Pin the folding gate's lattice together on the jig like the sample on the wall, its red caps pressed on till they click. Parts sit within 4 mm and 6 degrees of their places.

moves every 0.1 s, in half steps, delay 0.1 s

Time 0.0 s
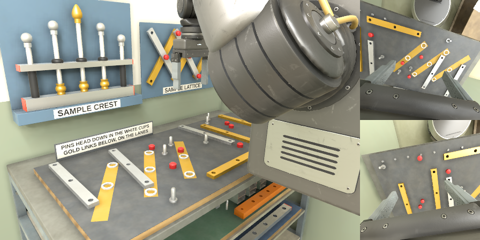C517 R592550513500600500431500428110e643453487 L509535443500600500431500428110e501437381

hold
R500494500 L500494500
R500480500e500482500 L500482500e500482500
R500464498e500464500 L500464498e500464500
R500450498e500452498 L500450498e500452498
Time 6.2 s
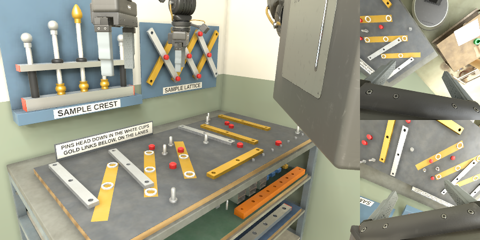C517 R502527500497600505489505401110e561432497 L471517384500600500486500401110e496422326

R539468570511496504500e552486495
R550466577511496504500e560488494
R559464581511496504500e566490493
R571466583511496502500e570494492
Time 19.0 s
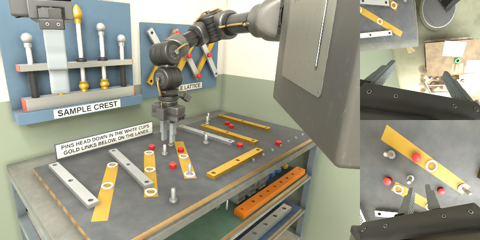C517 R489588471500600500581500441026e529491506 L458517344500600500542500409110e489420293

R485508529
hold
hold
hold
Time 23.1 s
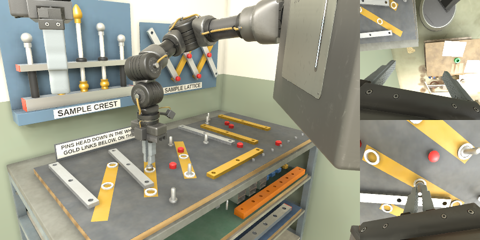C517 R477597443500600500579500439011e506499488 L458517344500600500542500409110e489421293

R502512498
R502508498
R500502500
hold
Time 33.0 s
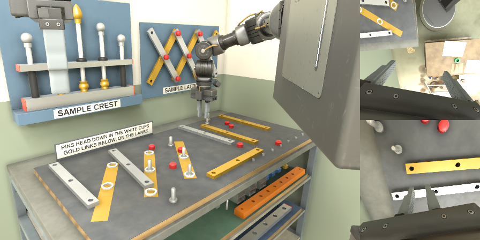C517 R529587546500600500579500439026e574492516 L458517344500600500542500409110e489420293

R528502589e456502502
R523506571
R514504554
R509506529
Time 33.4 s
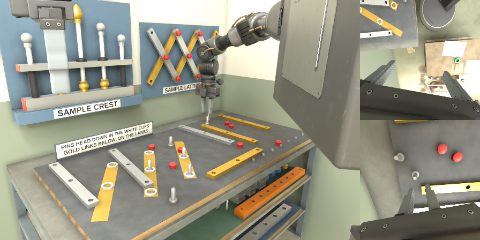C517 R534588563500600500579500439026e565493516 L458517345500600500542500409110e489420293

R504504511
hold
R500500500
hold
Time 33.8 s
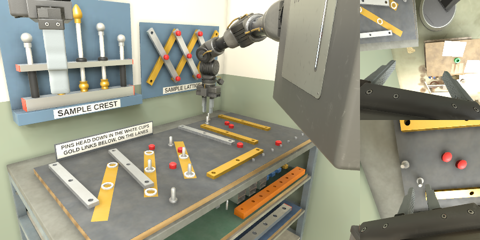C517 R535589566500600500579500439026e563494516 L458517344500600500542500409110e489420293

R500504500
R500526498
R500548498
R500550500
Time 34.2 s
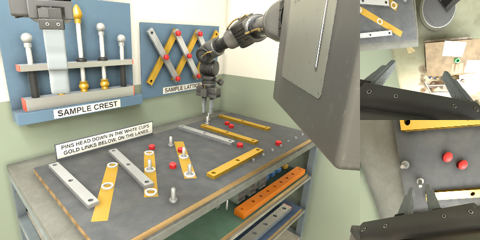C517 R535592565500600501579500439026e562496516 L458517344500600500542500409110e489420293

R500534500
R502516500
R502504498
hold
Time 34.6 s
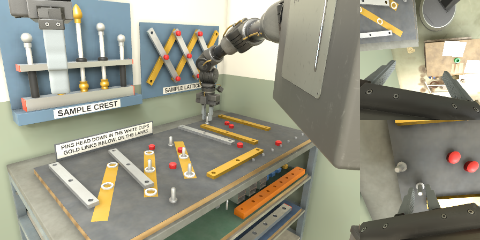C517 R535599566500600500579500439026e560499515 L458517345500600500542500409110e489420293

R500498498500500500474
hold
hold
hold
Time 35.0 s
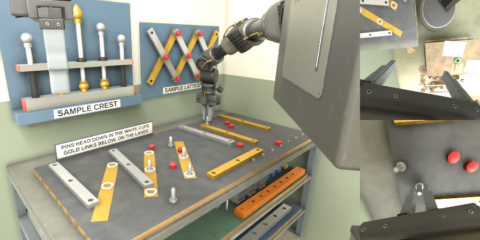C517 R535599565500600500579500439011e560499515 L458517344500600500542500409110e489420293

hold
hold
R498476500
R495452497
R486434478
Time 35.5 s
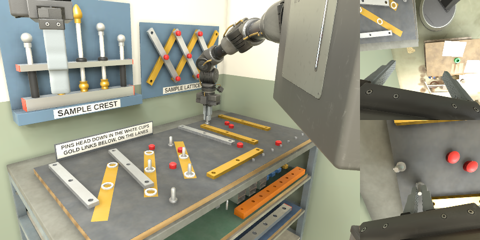C517 R534596566500600501579500439011e562496516 L458517345500600500542500409110e489420293

R472432456
R456446433
R443468417
R436486410
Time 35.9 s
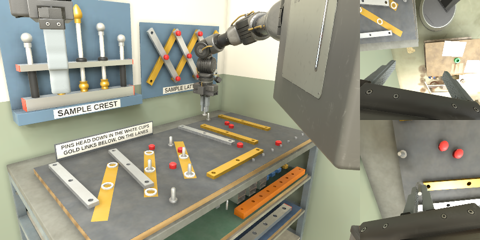C517 R528584555500600501579500439011e569491516 L458517344500600500542500409110e489420293

R433496406498500500500
R433500404
R435500406e469492499
R435500406e459490497
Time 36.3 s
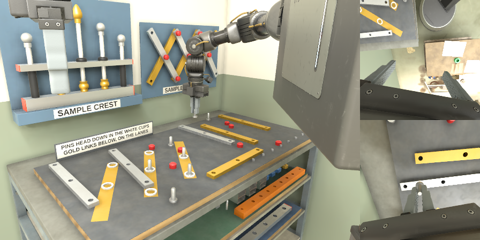C517 R514583536500600501579500439011e566491516 L458517345500600500542500409110e489420293

R433500404
R435500406
R435498408
R435500408
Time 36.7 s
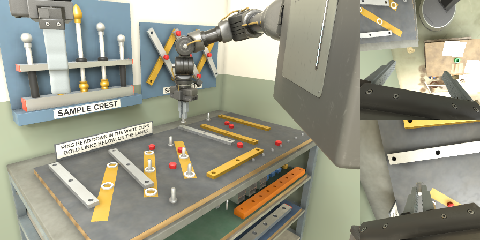C517 R501583517500600501579500439011e555490515 L458517344500600500542500409110e489420293

R435500408
R435498408e425494478
R435498406e420496473
R435502408e416500470
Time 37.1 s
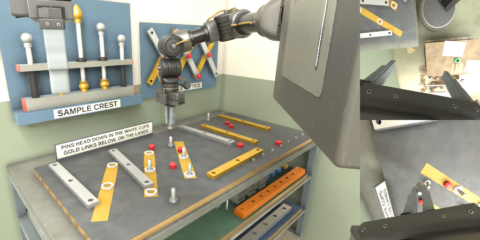C517 R488583498500600500579500439011e539489510 L458517345500600500542500409110e489420293

R437508407e415506464
R443518419e424512462
R454526435e439518466
R470532458e459516475
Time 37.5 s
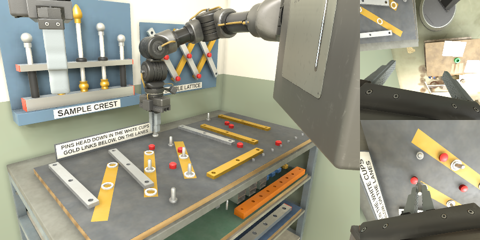C517 R476586480501600500579500439011e523492503 L458517344500600500542500409110e489421293

R486532478
R497522492
hold
hold
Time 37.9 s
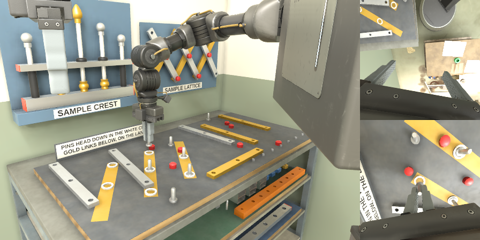C517 R473591475500600500579500439011e520494500 L458517344500600500542500409110e489420293

R500498500
hold
hold
R500516500
R500532500
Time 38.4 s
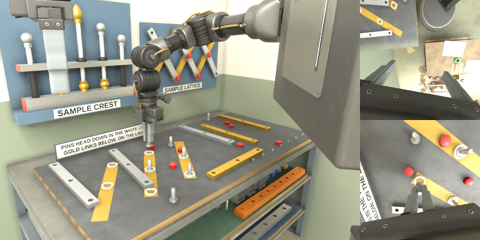C517 R473591475500600500579500439011e520494500 L458517344500600500542500409110e489420293

R502534500
R500524498
R500516500
R500512500
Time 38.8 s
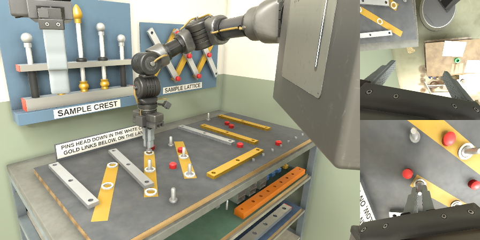C517 R473597475500600500579500439011e519498499 L458517344500600500542500409110e489420293

R502506500
hold
R500500500
hold
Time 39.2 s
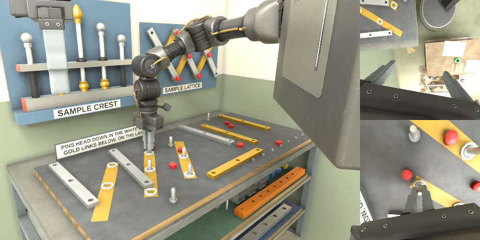C517 R473599475500600500579500439011e519498499 L458517344500600500542500409110e489420293

hold
R500500500500500500510
hold
hold
hold
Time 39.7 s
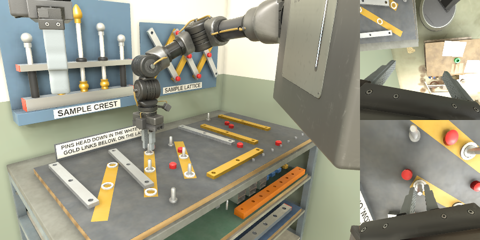C517 R473599475500600500579500439021e519498499 L458517344500600500542500409110e489420293

R502490500
R504472501
R512456512500496500500
R529448527500492500500
R546456545500488500506
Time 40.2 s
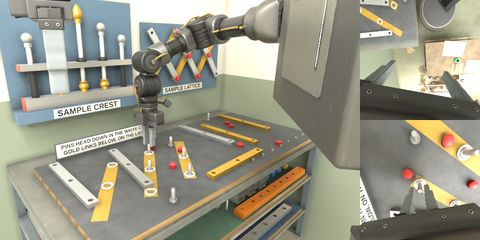C517 R474592477500600500580500441021e524494503 L458517344500600500542500409110e489420293

R559474557500486500500
R563490560500484500500
R559498557500486500500
R547504547500488500500
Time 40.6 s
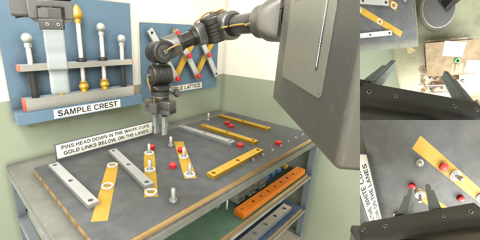C517 R486587488500600500586500449027e538492510 L458517345500600500542500409110e489420293

R532508531500492500500
R519508517500494500500e519496507
R507504507
hold
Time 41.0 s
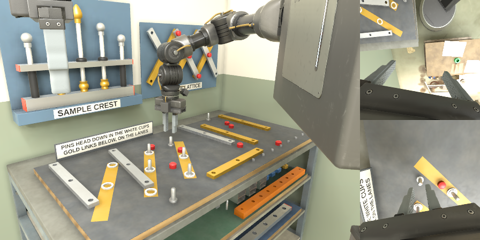C517 R492589495499600500589501454027e543491512 L458517344500600500542500409110e489420293

hold
R500526500
R502550500
R502552500
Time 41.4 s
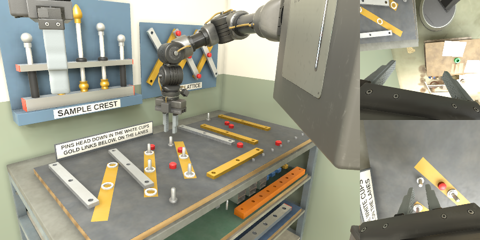C517 R492592495500600500589500454027e542494511 L458517344500600500542500409110e489420293

R500534500
R500516500
hold
R500500498
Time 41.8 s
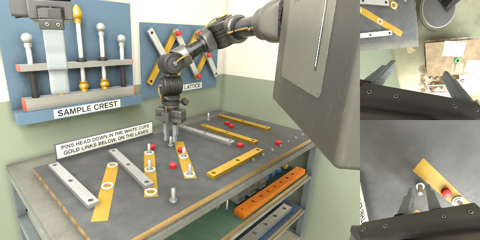C517 R492599495500600500589500454027e541496511 L458517345500600500542500409110e489420293

R500500498500500500474
hold
hold
hold
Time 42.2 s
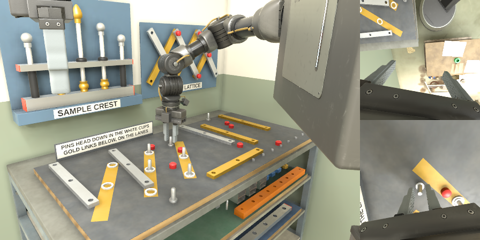C517 R492599495500600500589500454017e541496511 L458517344500600500542500409110e489420293

hold
hold
hold
hold
R500476500
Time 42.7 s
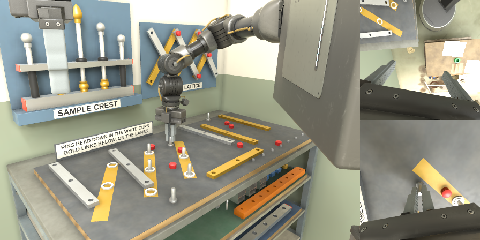C517 R492599495500600500589500454011e541496511 L458517344500600500542500409110e489420293

R495450497
R480432481
R461432462
R437448442e433474475 Le500500498
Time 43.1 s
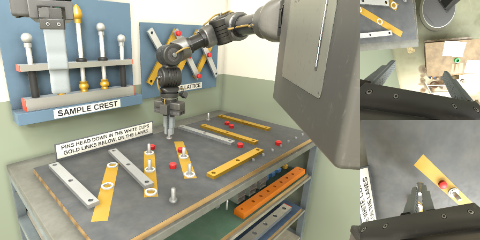C517 R488587491499600500589501454011e539491510 L458517345500600500542500409110e489420293

R423470428
R415488421
R413496420
R415500421
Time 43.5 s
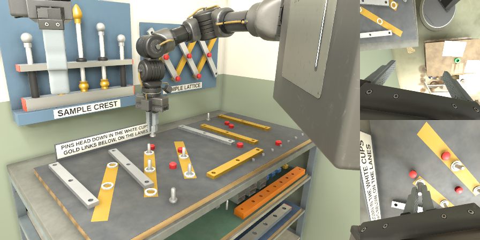C517 R471583475500600500589500454011e521490501 L458517344500600500542500409110e489420293

R417500421
R417502421
R415506421e417502421
R425518430
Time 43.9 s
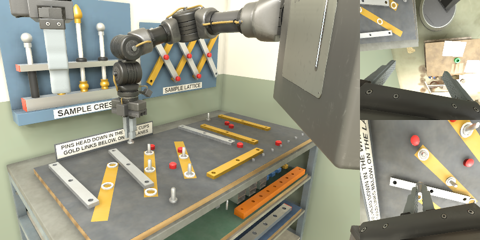C517 R455584459500600500589500454011e503491486 L458517344500600500542500409110e489420293

R439526442
R463534464
R481532483
R495522497
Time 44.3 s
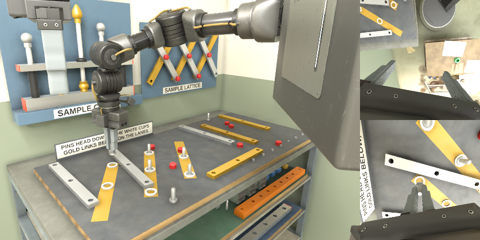C517 R445590450500600500589500454011e495495475 L458517344500600500542500409110e489420293

hold
hold
hold
hold
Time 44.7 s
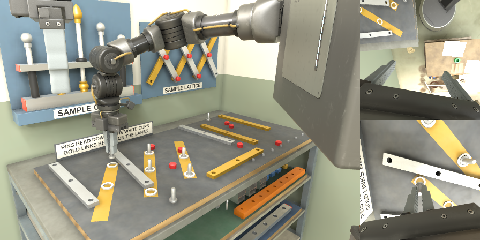C517 R445591450500600500589500454011e495496475 L458517344500600500542500409110e489420293

hold
R500516500
R500532500
R500534500
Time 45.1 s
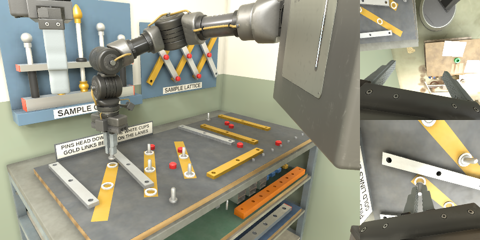C517 R445594450500600500589500454011e494498474 L458517344500600500542500409110e489421293

R500522500
R500516500
R502514500
hold
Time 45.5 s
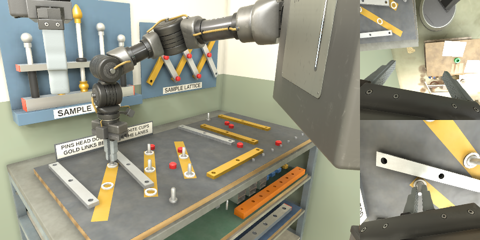C517 R445599450500600500589500454011e494501473 L458517344500600500542500409110e489420293

hold
hold
R500500500500500500510
hold
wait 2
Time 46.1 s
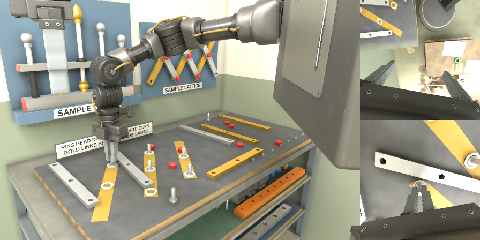C517 R445599450500600500589500454021e494501473 L458517344500600500542500409110e489421293

R503488504
R505466507502498498500
R519450525504494497500
R539448550506486497500
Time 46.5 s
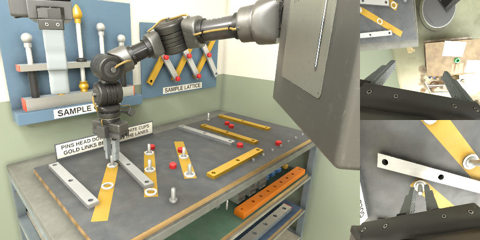C517 R446594451500600501589500455021e495497476 L458517344500600500542500409110e489420293

R556460576508480497505
R567478592510476496500e556466563
R572492597510474496500
R572496597510474496500
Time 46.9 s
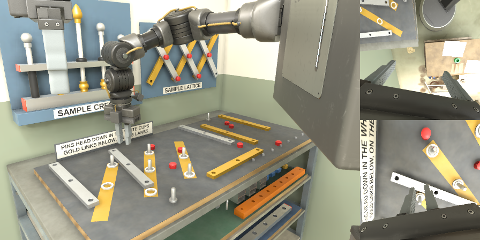C517 R457588467502600507595501468026e506490489 L458517344500600500542500409110e489420293

R574498597511474496500
R572498597512474498500
R572500599512474498500
R570500599512474498500
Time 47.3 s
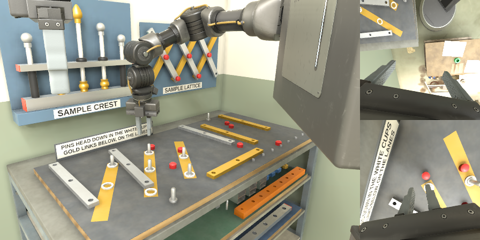C517 R472587488501599515599501487026e521489501 L458517344500600500542500409110e489420293

R570500599512474498500e581490543
R570500598512474500500e582490541
R570498598512474500500
R571498595512474500500
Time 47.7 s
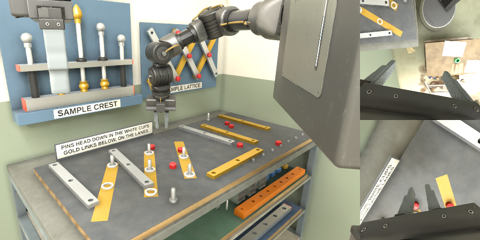C517 R486587508498597523600500506026e538487510 L458517344500600500542500409110e489421293

R569498596511474502500e607516532 Le500500498
R570500598511474502500
R570500599513474502500
R568498598513474502500
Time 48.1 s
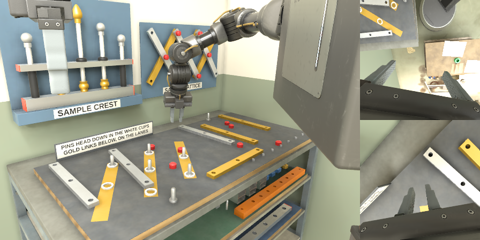C517 R500587529493595529597500524026e560490516 L458517344500600500542500409110e489421293

R567498596511474504500
R567498596511474504500
R567498594511474504500
R569498596511474506500
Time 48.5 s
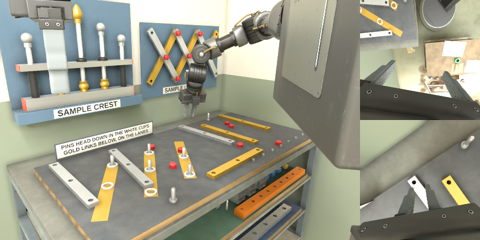C517 R514587549484593534591500541026e580492516 L458517344500600500542500409110e489421293

R567498596511474506500
R568498598511472506500e561510487
R562498589509474507500
R558500579509478507500
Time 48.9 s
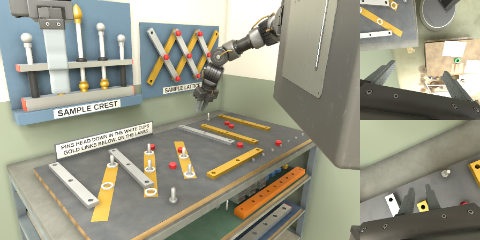C517 R528587569474589537582500558026e593494514 L458517344500600500542500409110e489421293

R545504563507482505500
R532508545505486503500
R519508527
R508504511502496502500
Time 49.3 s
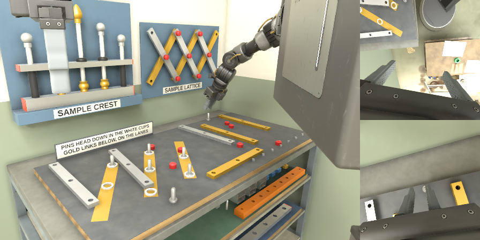C517 R537588581467587537574500567026e593494514 L458517344500600500542500409110e489421293

R500502502
hold
hold
R502526500e477494506
